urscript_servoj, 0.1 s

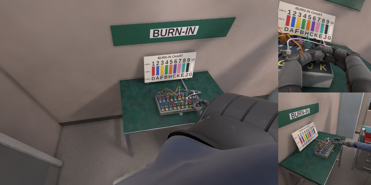R joints -30 4 51 93 -16 19 102, 345 -826 84, 86 -50 -3, -50 -86 15, 0, tips 0 -12 158, 15 1 158, -15 13 162. Torso joints 944. Base. Head -35 50. Camera 112 -51 955, 53 -36 -77, -57 -82 0
servoj([-0.5180, 0.0725, 0.8962, 1.6157, -0.2814, 0.3333, 1.7732])
rq_move(255)
set_thumb([0.000, -0.012, 0.158])
set_index([0.015, 0.001, 0.158])
set_middle([-0.015, 0.013, 0.162])
set_torso([0.944])
set_base([0.000, 0.000, 0.0000])
set_head([-0.6096, 0.8740])

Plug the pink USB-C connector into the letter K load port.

servoj([-0.5170, 0.0675, 0.8957, 1.6199, -0.2737, 0.3276, 1.7648])
set_thumb([0.000, -0.006, 0.154])
set_index([0.015, 0.000, 0.157])
set_middle([-0.015, 0.004, 0.157])
set_base([0.000, 0.000, -0.0002])
set_head([-0.6075, 0.8730])
